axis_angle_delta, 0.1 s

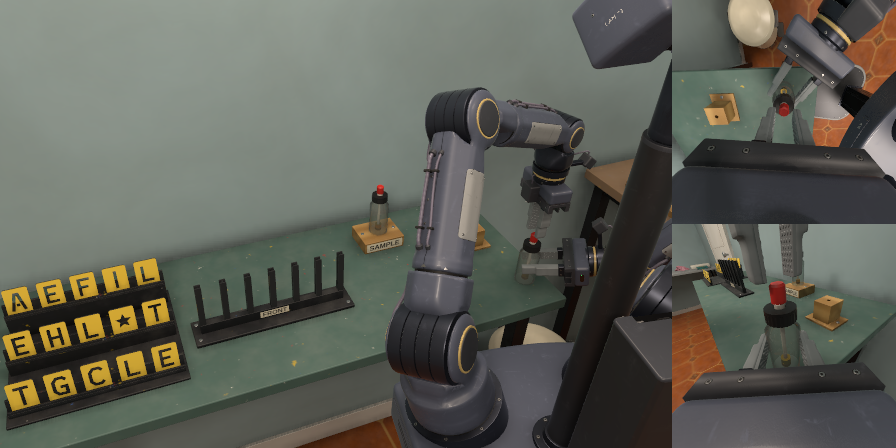R 404 -146 49, 41 89 -21, 91 -42 0, 42. L 403 -147 141, 0 0 -100, -100 -6 0, 24. Base. Camera -551 468 894, 80 -16 -58, -19 -98 1

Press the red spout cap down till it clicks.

right position: 0.0 0.0 0.0; gripper: 3.7
left position: 0.0 0.0 0.2; rotation: -0.46 -0.88 -0.13 0.1
base: 0.0 0.0 0.0
